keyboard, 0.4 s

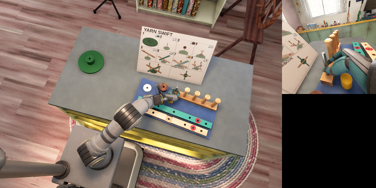R 204 1121 445, 35 57 74, 90 0 -43, 0, tips 13 31 105, 14 50 105, 5 37 56. Base. Camera 1184, 0 94 35, 100 0 0

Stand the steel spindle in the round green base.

> a2 r18 w1 middle 0 0 -3
